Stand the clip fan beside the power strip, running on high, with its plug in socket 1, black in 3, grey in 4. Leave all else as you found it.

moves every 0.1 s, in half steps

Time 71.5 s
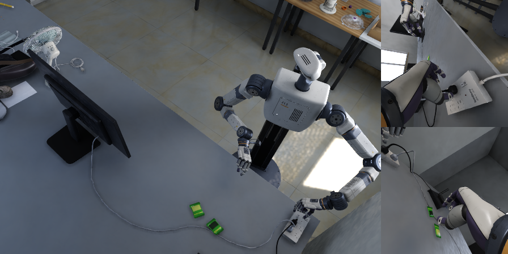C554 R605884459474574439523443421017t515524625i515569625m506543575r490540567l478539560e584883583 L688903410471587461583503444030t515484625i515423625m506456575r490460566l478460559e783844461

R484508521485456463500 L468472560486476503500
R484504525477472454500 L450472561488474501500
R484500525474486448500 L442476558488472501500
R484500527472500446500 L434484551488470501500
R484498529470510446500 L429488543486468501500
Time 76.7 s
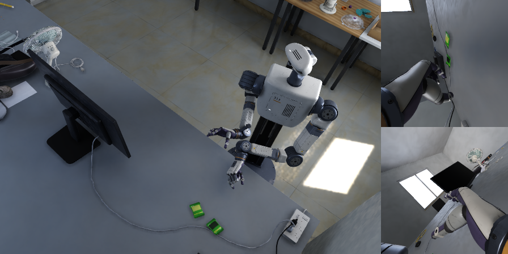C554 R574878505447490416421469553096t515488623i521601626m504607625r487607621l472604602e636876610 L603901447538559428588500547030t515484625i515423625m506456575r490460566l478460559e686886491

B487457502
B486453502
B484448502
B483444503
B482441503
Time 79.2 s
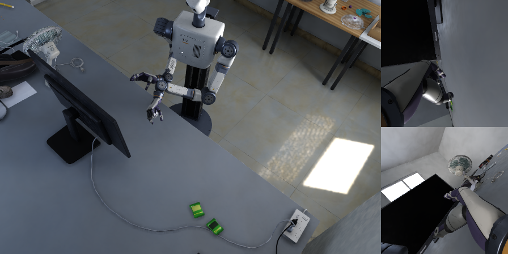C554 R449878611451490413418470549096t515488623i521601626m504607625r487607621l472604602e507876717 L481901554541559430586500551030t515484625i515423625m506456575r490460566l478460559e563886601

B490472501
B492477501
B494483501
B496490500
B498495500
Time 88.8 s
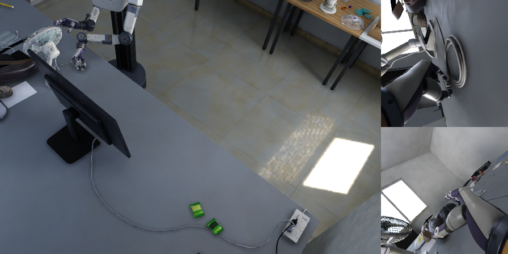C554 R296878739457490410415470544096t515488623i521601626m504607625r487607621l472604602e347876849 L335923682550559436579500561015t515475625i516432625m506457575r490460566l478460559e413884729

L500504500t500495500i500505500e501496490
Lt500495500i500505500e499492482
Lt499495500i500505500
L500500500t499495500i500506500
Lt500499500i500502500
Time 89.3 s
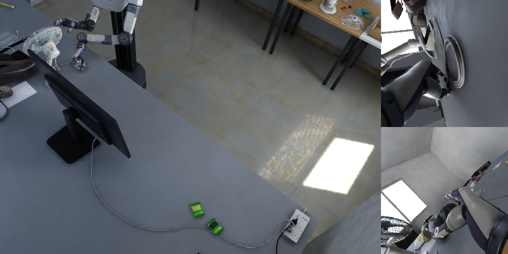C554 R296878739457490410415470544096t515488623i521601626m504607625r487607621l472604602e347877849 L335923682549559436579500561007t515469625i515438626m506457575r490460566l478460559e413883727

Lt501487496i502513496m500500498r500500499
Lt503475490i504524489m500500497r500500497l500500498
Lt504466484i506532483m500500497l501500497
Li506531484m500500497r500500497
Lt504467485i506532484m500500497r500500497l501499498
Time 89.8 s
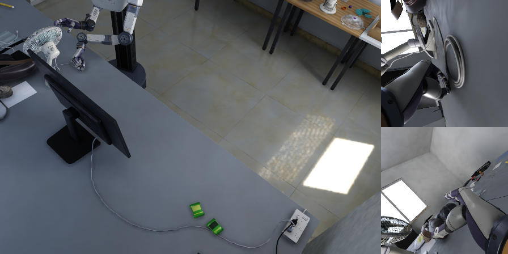C554 R296878739457490410415470544096t515488623i521601626m504607625r487607621l472604602e347877849 L335923682549559436579500561004t515467624i516440625m506456571r490460563l479460557e413883727

Li506532484m500500497l501500498
Rt500517502i500491500m500488500r500488500l501491505 L502492498m500500497r500500497l500500498e503494492
L504478496e507492486
Rt500515501i500491499m500488500r500488500 L511462489m500500497r500499497l500500498
Rt500503500i500493499m500489500r500490500l500491503 L517456485
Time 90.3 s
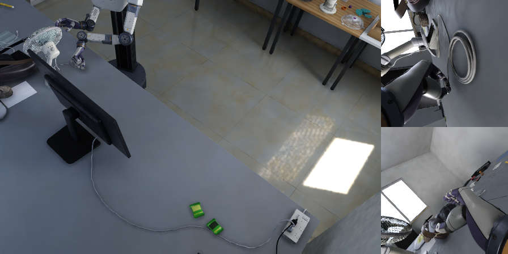C554 R296878739457490410415470544072t515505625i521591625m504593625r487593622l473595607e347876849 L337918680549559436579500561004t515467624i516440625m506456566r490459558l479460553e414882725

R505502488t500503500i500496500m500495500r500495500l500496502e491510491 L524452478m500500497r500499498l500499498
R511506465i500496500m500495500r500495500l500496501e472528474 L530450470
R519510437t500511500i500495500m500499500e454546449 L539454461m500499498r500499499
R526514414t500501500i500499500m500498500e443556424 L548466451
R531516400t501513499i500492500m500495500e441558406 L554474446
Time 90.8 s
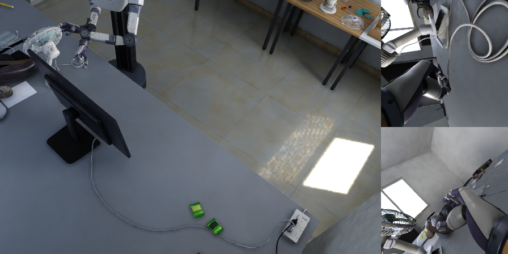C554 R301880726457490410415470544061t515510625i521585625m504587625r488587622l473586610e340884840 L346908672549559436579500561005t515467624i516440625m507455564r490458557l478459552e423880719

R533518396t500496499i500502500m500499500l499505499e439554395 L556478442m500500499r499499499l500499499
R533518396i500502500e442544390 L556478442
R531518398e444534386 L556480442
R529516398t500497500l499502499e446524380 L556478442
R527516398e454516380 L556480444
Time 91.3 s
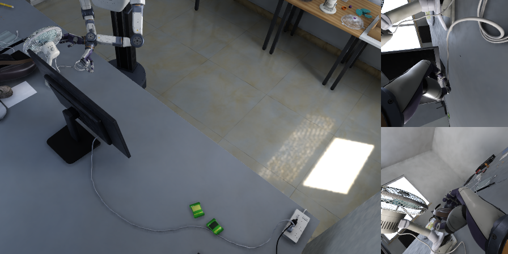C554 R309884701457489410416470544063t515508624i521586626m504586625r488587622l473588610e326894812 L360902657549559436579500561005t515467624i516440625m507455563r490458556l478458551e436876713

R520512395e478506386 L556478444
R506508394l499504499e499498398 L556480444
R489500395 L556478444
R471494398l500503499 L552480450
R464492411l500499500 L545484455
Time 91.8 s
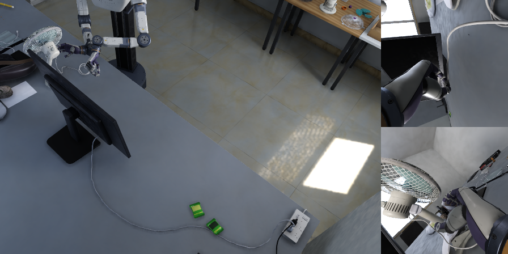C554 R307885675457489410416470544064t515507624i521586626m504586625r488587622l472590609e324894785 L373897644549559436579500561005t515467624i516440625m507455563r490458556l478458551e448870709

R465492425 L539486461
R475496452 L528488472
R490498477 L515494487
hold
R500498500500498500500
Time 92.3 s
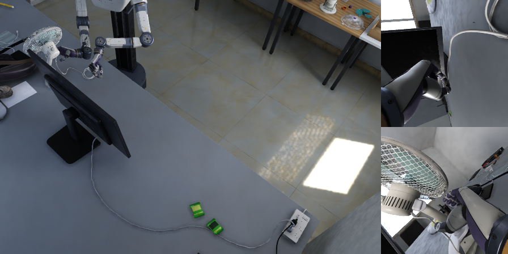C554 R303884666457490410415470544064t515507624i521586626m504586625r488587622l472589609e324891776 L378895640549559436579500561005t515467624i516440625m507455563r490458556l478458551e453868708

hold
hold
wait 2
R500500502
R500498506
R500498506
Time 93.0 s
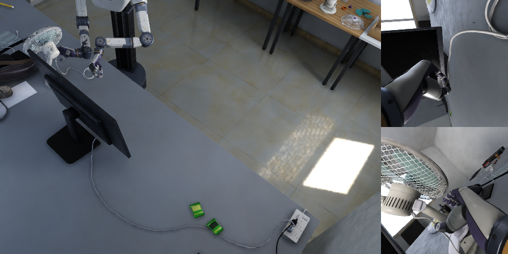C554 R303884667458490410415470543064t515507624i521586626m504586625r488587622l472589609e323892776 L378896640549559436579500561005t515467624i516440625m507455563r490458556l478458551e453868708

R500498504
hold
hold
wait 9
R484496465t500506500i500495500m500495500r500495500l500495500e479486462
R467492429e465472425
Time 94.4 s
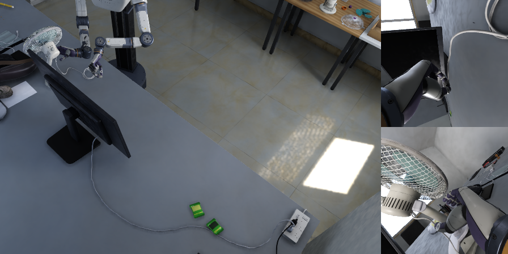C554 R303884667458490410415470543063t515507624i521586626m504586625r488587622l472588609e322891775 L378896640549559436579500561005t515467624i516440625m507455563r490458556l478458551e453868708

R455488407i500495500m500495500r500495500l500495500e469460408
R456492411t500505500i500495500m500495500r500495500l500495500e472456412
R465492425i500495500m500495500r500495500l500495500e479458424
R474492446t500504500i500495500m500495500r500495500l500495500e490466443
R484496467t500504500i500495500m500495500r500495500l500495500e494476466
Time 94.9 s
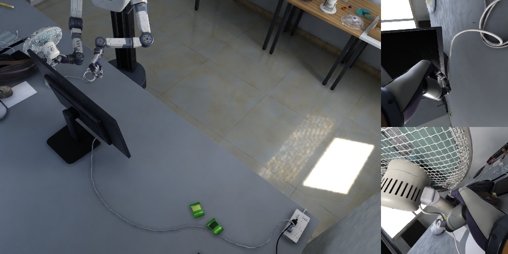C554 R293881646458489410415469543045t515516624i521576626m504577625r488577622l472578609e316881755 L378896640549559436579500561005t515467624i516440625m507455563r490458556l478458551e453868708

R493498483t500504500i500494500m500495500r500495500l500495500e493486481
Rt500504500i500495500m500495500r500495500l500495500
Rt500504500i500494500m500495500r500495500l500495500
R500500500t500504500i500494500m500495500r500495500l501495500
Rt500504500i500494500m500495500r500495500l501495500
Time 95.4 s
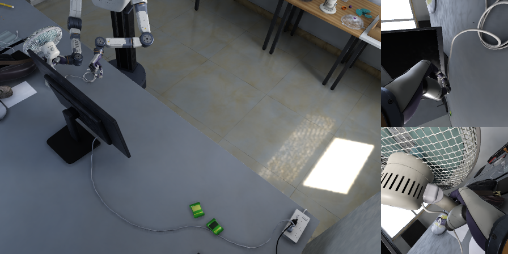C554 R292881643458490410415470543031t515522624i521568626m504569625r488570622l472570609e315879752 L378896640549559436579500561005t515467624i516440625m507455563r490458556l478458551e453868708

Rt500504500i500494500m500495500r500495500l500495500
Rt500504500i500494500m500495500r500495500l500495500
Rt500504500i500494500m500495500r500495500l500495500
Rt500504500i500494500m500495500r500495500l500495500
Rt499505500i500494500m500495500r500495500l500495500
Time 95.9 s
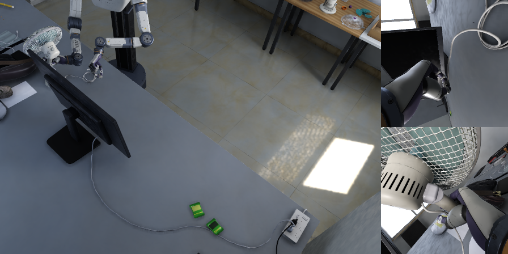C554 R292881643458490410415470543019t516527624i521559626m504562626r488563622l472563609e315879752 L378896640549559436579500561005t515467624i516440625m507455563r490458556l478458551e453868708

Rt499505500i500494500m500495500r500495500l500501500
Rt500505500i500493500m500495500r500495500l500501500
Rt500505500i500498499m500494500r500495500
Rt500505500m500494500r500495500
Rt500505500i500500499m500494500r500495500
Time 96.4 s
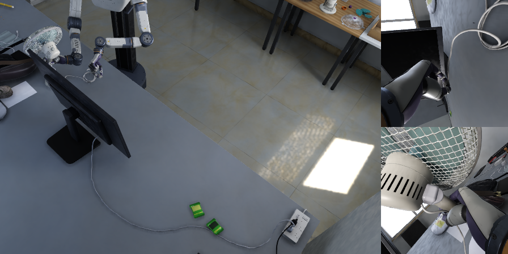C554 R292881644458490410415470543003t515535624i521554626m504553626r488554622l472563609e315880752 L378895640549559436579500561005t515467624i516440625m507455563r490458556l478458551e453868708

Rt500505500m500494500r500495500
Rt500505500r500494500
Rt500505500 Lt505467485r500499500
Rt500506500
Rt500508498i499496499m500497498r500498499l500499500
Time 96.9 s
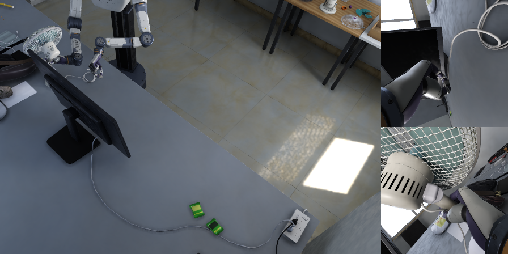C554 R292881643458490410415469543000t515539625i521555626m504548626r487548622l472563610e315879752 L378896640549559436579500561005t515467624i516440625m507455563r490457556l478458551e453868708

Rt503527487i499486494m500492495r501496498l501498499
Rt507546470i498474487m501486491r502493496l501496499
Rt510552457i497469481m502483489r502492496l501496499
Rt510547460m502487491r501494497
R500498502500500498500r501496498
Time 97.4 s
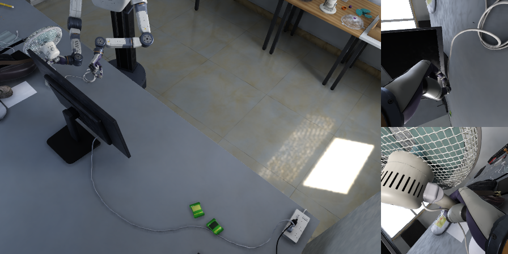C554 R292881643458490410415469543000t516549621i522553625m505541622r488544620l473561609e316879752 L378896639549559436579500561005t516467624i516440625m507455563r490457556l478458551e453868708

R500494502t509544463m501490493r501496498
R500486502
R500476502m501494496
R500462500
R502454502
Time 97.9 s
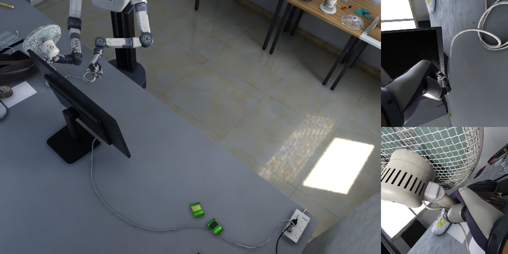C554 R292879643458490410415469543000t515550620i522553625m505537619r488543619l472560609e315880753 L378896639549559436579499561005t516467624i516440625m507455563r490457556l478458551e453868708

R504446504
R507444511502498498500 L498496504502500502500
R513438519502494500500 L487492507510500507500
R518440531502490500500e477518536 L475486510519502513500
R523440542502488500500e473520546 L467480516527502520500
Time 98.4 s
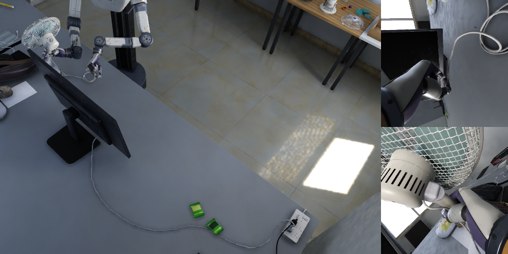C554 R293867646460489409414469541000t515550620i522553625m505537619r489543619l472560609e312883758 L376895640548563439579499561005t516467624i516440625m507455563r490457556l478458551e452867707

R529446548502484500500 L461478517530500522500
R532454552502480502500 L459478519530500524500e477490484
R532464554502478502500 L457478517532502524500e477490484
R532474556502474502500 L459478517532502524500
R532484556502472502500 L459478517532502524500
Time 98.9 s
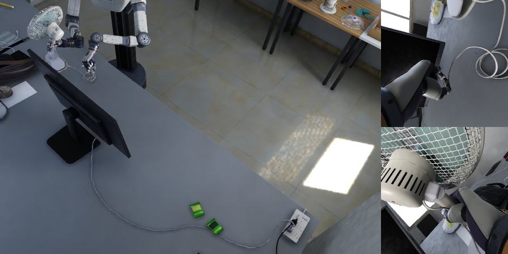C554 R302857659477489403409467525000t515550620i522553625m505537619r489543619l472560609e305888772 L365891645531586460580499560005t516467624i516440625m507455563r490457556l478458551e446866704

R530490556502472502500 L459478517532500524500
R530492554504472502500e453500565 L459478517532502524500
R530494552504472502500 L459480515532502522500
R530494554504470504500 L459480515532502524500
R530494554502470504500 L459480515532500524500
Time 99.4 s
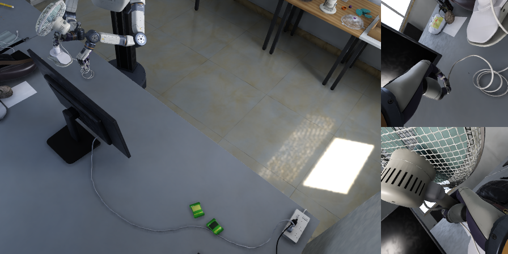C554 R310857672501490401406465502000t515551620i522553625m505537619r489543619l472560609e294888789 L353886649511598486581499558005t516467624i516440625m507455563r490457556l478458551e439865702

R530494554502472502500 L459480517532500524500
R530494554504472502500 L459480517532502524500
R528494552504472504500 L459482517532502524500
R528494552504472504500 L461482515532500524500
R528496550504472502500 L461484515532500524500
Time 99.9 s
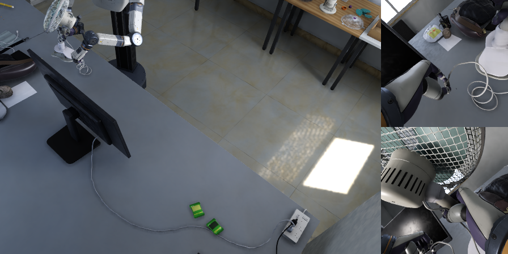C554 R318856685526491404410462480000t515551620i522553625m505537619r489543619l472560609e283884802 L342882654491599514582500557005t516467624i516440625m507455563r490457556l478458551e431865702

R529496548504474502500e451468539 L459484515532502524500
R525496542504476504500 L461484515528502522500e480492493
R521496538504480504500 L467486512525500518500e491486489
R516496529504484502500 L479490509519500513500e494490494
R511494517 L490496505
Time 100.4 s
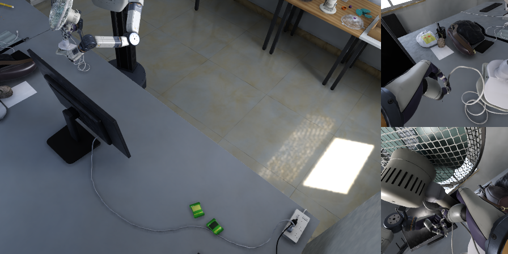C554 R324856695543492410416461463000t515551620i522553625m505537619r489543619l472560609e274877810 L333878658475590536582500557005t516467624i516440625m507455563r490457556l478458551e427863701

hold
hold
hold
R500498500502500502500
R500496502
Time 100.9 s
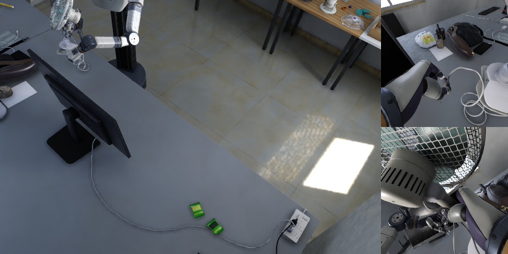C554 R325856696545492411416460462000t515551620i522553625m505537619r489543619l472560609e273876811 L332878658474589537582501557005t516467624i516440625m507455563r490457556l478458551e426863701

R500496502 B501503500
R500496502504500502500 B503508501
B506513502
B508518502
B510524503
